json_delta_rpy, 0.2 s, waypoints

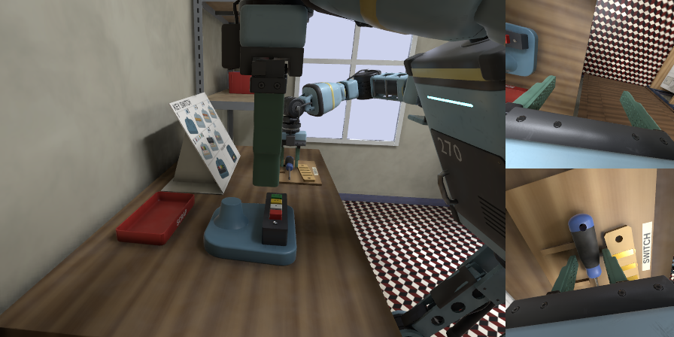R 447 -458 28, -1 0 -100, -100 2 1, 42. L 496 351 286, 0 0 -100, 0 100 0, 110. Base. Camera 487 644 364, 8 -95 -31, -100 -9 2

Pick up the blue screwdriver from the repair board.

{"right": {"position": {"x": -0.1, "y": -0.1, "z": -1.6}, "rotation": {"roll": -0.1, "pitch": -0.2, "yaw": 0.0}, "grip": 0.00}, "left": {"position": {"x": 0.5, "y": -0.2, "z": -0.7}, "rotation": {"roll": 0.1, "pitch": 0.2, "yaw": 0.0}}, "base": {"forward": 0.5, "left": 0.1, "turn_left": 0.0}}
